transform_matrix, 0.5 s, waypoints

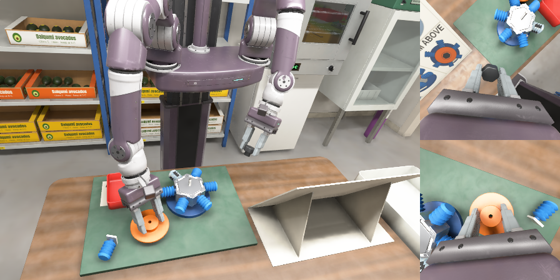R 464 -337 52, 38 14 -91, 34 -94 -1, 47. L 389 1 168, 19 -39 -90, -90 -43 -1, 36. Base. Camera 876 -432 656, -69 40 -60, 42 90 12
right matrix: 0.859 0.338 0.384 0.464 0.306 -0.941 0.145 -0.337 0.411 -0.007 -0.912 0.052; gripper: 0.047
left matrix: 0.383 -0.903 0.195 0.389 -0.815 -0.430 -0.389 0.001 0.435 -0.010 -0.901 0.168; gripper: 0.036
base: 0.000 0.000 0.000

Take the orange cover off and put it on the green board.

right matrix: 0.859 0.336 0.386 0.463 0.306 -0.942 0.141 -0.336 0.411 -0.003 -0.912 0.035; gripper: 0.037
left matrix: 0.383 -0.903 0.195 0.389 -0.814 -0.430 -0.390 0.001 0.436 -0.010 -0.900 0.168; gripper: 0.000
